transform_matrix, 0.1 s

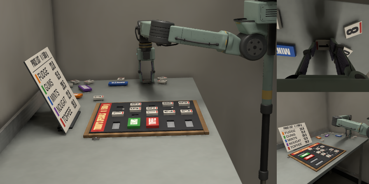R 627 -361 27, 0 0 -100, -100 -2 0, 41. Base. Camera 742 1830 485, -3 -97 -23, -100 4 -4
matrix: 0.017 -1.000 -0.002 0.627 -1.000 -0.017 0.000 -0.361 0.000 0.002 -1.000 0.027; gripper: 0.041
base: 0.000 0.000 0.000

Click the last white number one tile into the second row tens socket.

matrix: 0.043 -0.999 -0.002 0.628 -0.999 -0.043 -0.001 -0.356 0.001 0.002 -1.000 0.046; gripper: 0.033
